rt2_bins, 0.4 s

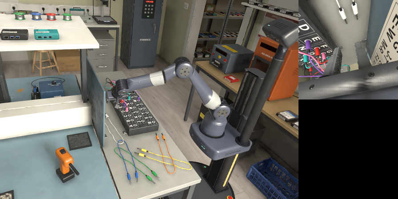R 635 -319 143, 9 -61 -79, 100 7 6, 29. Base. Camera 997 852 924, -40 -75 -52, -91 41 12

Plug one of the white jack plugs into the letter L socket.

0 138 127 73 141 138 133 187 128 128 128
